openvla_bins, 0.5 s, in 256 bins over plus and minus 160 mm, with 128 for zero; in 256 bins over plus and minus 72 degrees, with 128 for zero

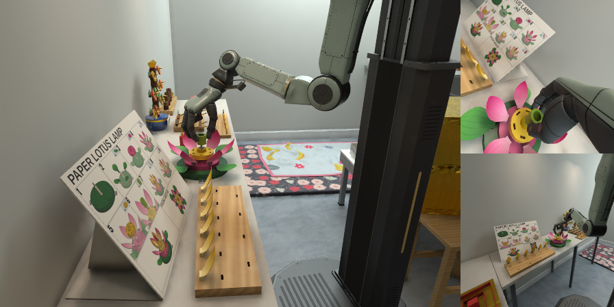R -99 -62 1169, 0 92 38, -91 16 -38, 28, tips 20 31 148, 31 78 150, 8 78 150, -14 52 68. Base. Camera 517, 0 -92 -38

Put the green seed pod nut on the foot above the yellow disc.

128 137 131 128 134 131 28 128 128 128 128 128 128 128 128 128 128 128 128 128 128 128
